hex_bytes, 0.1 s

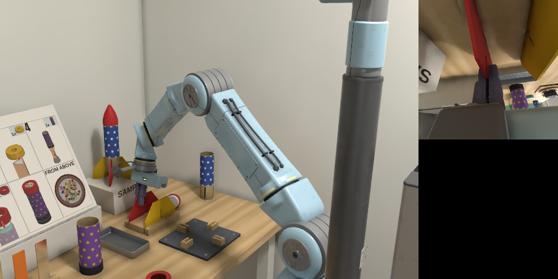R -197 591 1269, -15 96 -22, 82 0 -57, 2. Camera 660, 0 30 95, 100 -1 0

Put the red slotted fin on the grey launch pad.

7DE800784800800800FE9
